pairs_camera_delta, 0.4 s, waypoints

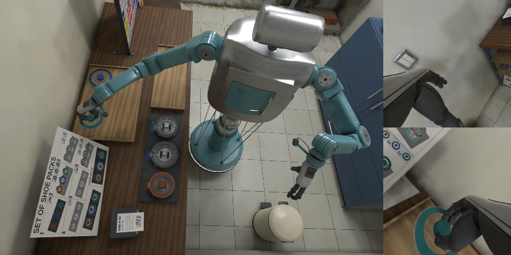R -516 -53 1164, -12 42 90, -99 6 -16, 34, tips 15 22 124, 24 71 125, 6 71 125. L 415 226 942, -9 42 90, 27 -86 43, 96, tips 15 12 123, 21 -106 124, 4 -106 125. Base. Camera 1176, 9 -42 -90

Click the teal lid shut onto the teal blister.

R: position x=+108 y=+1 z=-5 rotation rx=+2.9 ry=-12.6 rz=-28.8 grip=-15 thumb thumb_x=+1 thumb_y=+19 thumb_z=-4 index index_x=-1 index_y=-8 index_z=-2 middle middle_x=+0 middle_y=-10 middle_z=-3 | L: position x=+0 y=+0 z=+0 | base forward=+0 left=+0 turn_left=+0.0
